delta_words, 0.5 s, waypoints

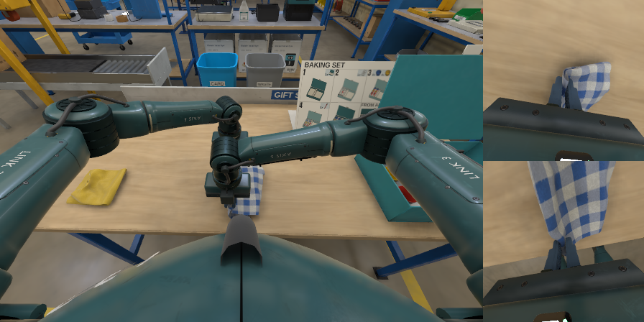R -34 480 256, 0 100 1, 100 0 -2, 10. L -33 483 421, 2 100 0, 100 -2 0, 8. Base. Head 0 49. Camera 548, 0 75 66, 100 0 0

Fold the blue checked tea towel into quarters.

R left 24 down 38 near 1 tipaway 0 close 5 L left 24 down 38 tipaway 0 close 2 B500500500 E501500
